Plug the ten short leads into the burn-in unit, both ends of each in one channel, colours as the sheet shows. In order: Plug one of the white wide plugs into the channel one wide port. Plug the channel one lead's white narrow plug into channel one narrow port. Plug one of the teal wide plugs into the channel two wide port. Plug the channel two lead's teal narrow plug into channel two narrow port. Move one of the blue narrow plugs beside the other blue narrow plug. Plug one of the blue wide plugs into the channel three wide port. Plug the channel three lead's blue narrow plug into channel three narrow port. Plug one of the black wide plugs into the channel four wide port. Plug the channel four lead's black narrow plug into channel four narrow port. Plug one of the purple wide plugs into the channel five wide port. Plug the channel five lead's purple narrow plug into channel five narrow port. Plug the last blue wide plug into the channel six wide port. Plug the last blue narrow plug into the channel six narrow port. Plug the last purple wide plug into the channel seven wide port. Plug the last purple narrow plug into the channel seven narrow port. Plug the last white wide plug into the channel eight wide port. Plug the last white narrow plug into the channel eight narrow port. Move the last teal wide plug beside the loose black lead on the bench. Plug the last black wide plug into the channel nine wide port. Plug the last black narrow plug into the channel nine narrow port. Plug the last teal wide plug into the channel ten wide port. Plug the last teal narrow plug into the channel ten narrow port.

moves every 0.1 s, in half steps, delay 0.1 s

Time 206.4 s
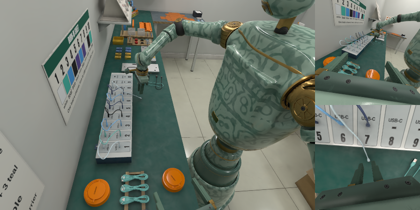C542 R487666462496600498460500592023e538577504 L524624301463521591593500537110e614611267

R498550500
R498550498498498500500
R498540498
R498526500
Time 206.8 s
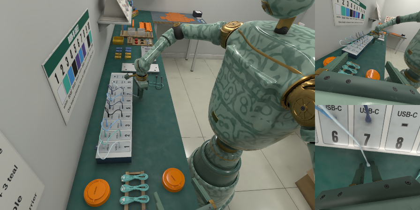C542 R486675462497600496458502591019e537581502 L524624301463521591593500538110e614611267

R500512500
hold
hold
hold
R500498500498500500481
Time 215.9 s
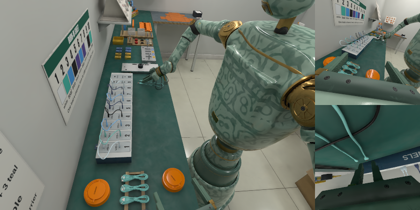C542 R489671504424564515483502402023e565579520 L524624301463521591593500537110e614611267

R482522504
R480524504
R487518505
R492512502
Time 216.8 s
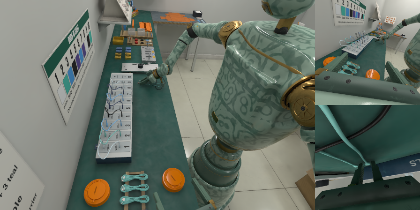C542 R484677506425564515483503402023e561583518 L524624301463521591593500537110e614611267

hold
hold
hold
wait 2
R504484501
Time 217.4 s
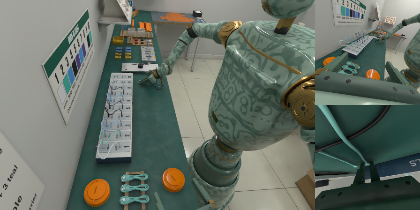C542 R484677506425564515483503402014e561583518 L524624301463521591593500538110e614611267

R508466506500506498500
R513448522499522496500
R519442539499538494500
R523456554499550494500
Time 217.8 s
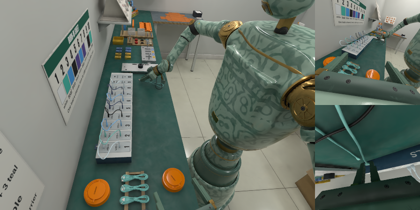C542 R487668510429566525469503405014e565577521 L524624301463521591593500537110e614611267

R523474565499558494500
R526488568499564496500
R531494563500566498500
R541498556500566498500
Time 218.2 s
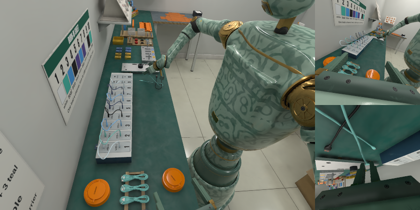C542 R493664523448568551432503427014e565576521 L524624301463521591593500538110e614611267

R551498552500566498500
R558502546500564498500
R565504541502564500500
R571504533504564499500
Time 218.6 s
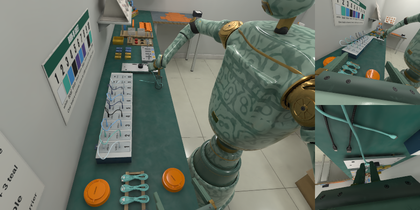C542 R503664531472569567409503460014e564577520 L524624301463521591593500538110e614611267

R576506526504564499500
R576514520506564499500
R574524510508560498500e476518485
R561536496506548499500
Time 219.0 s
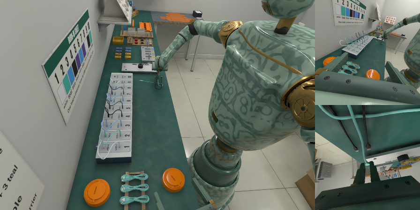C542 R520667536508566575400504508014e561580518 L524624301463521591593500538110e614611267

R542542486504534499500
R526538488502520500500
R511526493
hold
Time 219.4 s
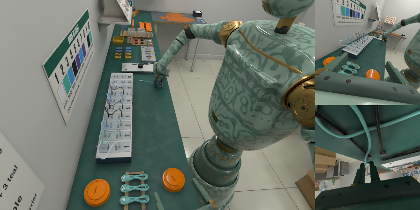C542 R526674534521564574403503524014e557585515 L524624301463521591593500538110e614611267

R502504500
hold
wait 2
R500498500500500500510
R500498500500500500509
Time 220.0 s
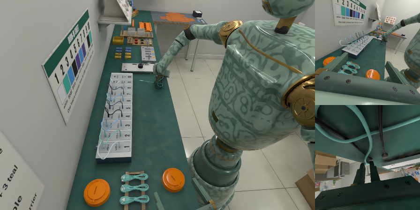C542 R526675534520564574403503524014e557585515 L524624301463521591593500537110e614611267

hold
hold
R500492498
R497480495
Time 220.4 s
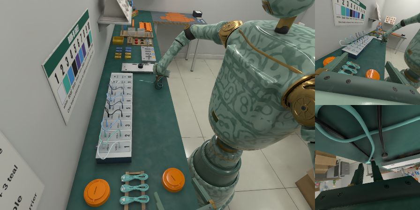C542 R526674534520564574403503524023e557585515 L524624301463521591593500537110e614611267

R480470486497492503500
R457468475493482504500
R443478468491476504500
R443494468493476506500
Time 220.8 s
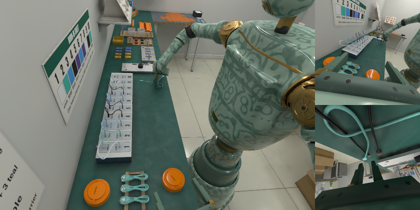C542 R522669531515567573402502518023e558582516 L524624301463521591593500537110e614611267

R457508475495482505500
R476514485497490503500
R490512494
hold
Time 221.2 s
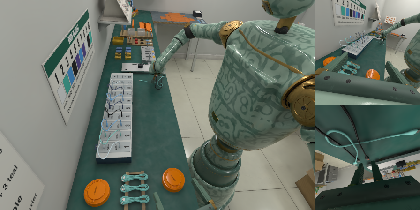C542 R513670526504570572400500506023e556583515 L524624301463521591593500537110e614611267

hold
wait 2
R500500500500498500500
hold
hold
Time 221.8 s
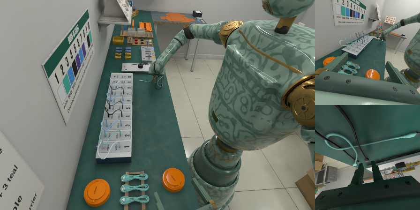C542 R512671526503570571400500505023e556584515 L524624301463521591593500537110e614611267

R502508510
R504516518498498500500
R504522520
R504522520500496500500
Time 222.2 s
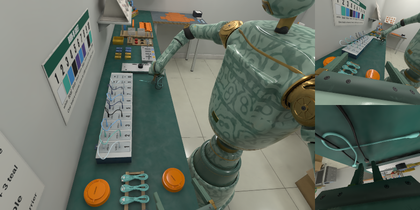C542 R513673528503570571400500504023e556584515 L524624301463521591593500537110e614611267

R502518516
R500512510
R501506504
hold
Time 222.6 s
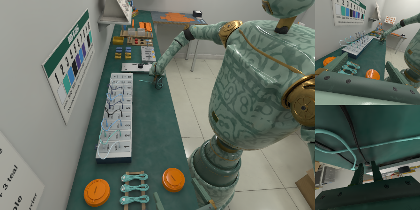C542 R513676531502570571400500502023e556586514 L524624301463521591593500537110e614611267

hold
R500502500498500498477
hold
R498502500
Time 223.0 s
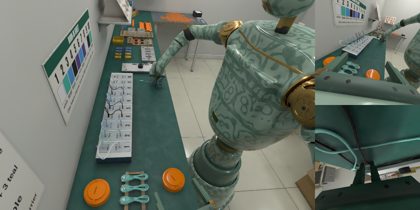C542 R513676531502571571400501502014e556585514 L524624301463521591593500537110e614611267

hold
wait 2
R500486500
R501468496
R500446482497498503500
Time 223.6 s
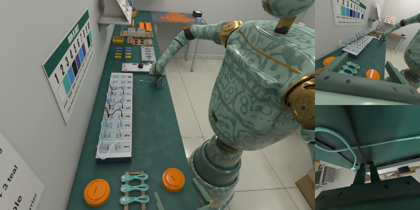C542 R513674530502571570400501502014e557584516 L524624301463521591593500537110e614611267

R498432466493496504500
R497428451489494505500
R497434441487494505500
R498442435483494506500
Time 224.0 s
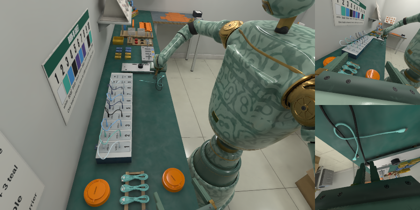C542 R513660521496576565400497498014e562576520 L524624301463521591593500537110e614611267

R496446429481492506500
R497448425479490509500
R497450423477490509500
R497452425477490509500
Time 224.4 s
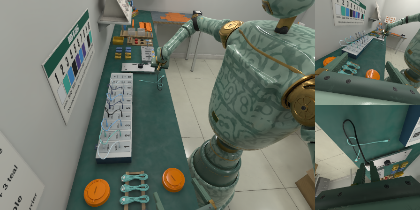C542 R512649505488584553401490493014e565572521 L524624301463521591593500537110e614611267

R494452421476488510500
R492452422474488510500
R491452422472488511500
R487450423472486513500
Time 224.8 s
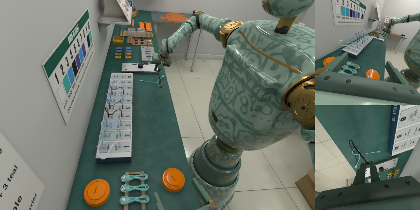C542 R510639489477591535403481487014e567569522 L524624301463521591593500537110e614611267

R485448423470486513500
R482444430468484513500
R480438439466482514500
R476428456465482516500
